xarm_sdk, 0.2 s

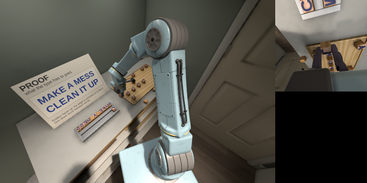R 482 114 87, 0 0 -100, 86 50 0, 25. Head -18 49. Camera 14 160 645, 63 -21 -75, -31 -95 0
arm.set_servo_cartesian([482.3, 114.4, 86.6, -179.8, -0.2, 120.2])
arm.set_gripper_position(293)
head.move(-18.3, 48.8)

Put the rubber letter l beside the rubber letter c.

arm.set_servo_cartesian([441.8, 160.4, 83.6, -179.8, -0.3, 120.1])
arm.set_gripper_position(0)
